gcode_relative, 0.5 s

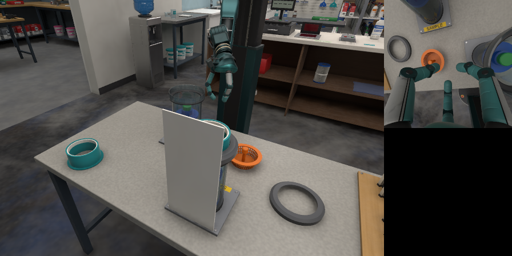R 537 249 257, 27 15 -95, -53 -80 -28, 40, tips 0 -28 153, 24 14 153, -25 14 152. Base. Camera 1236 642 620, -67 -51 -54, -61 79 1

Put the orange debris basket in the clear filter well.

G91 G1 X-10.1 Y73.7 Z-84.0 A-2.6 B-3.4 C17.5 S40.0
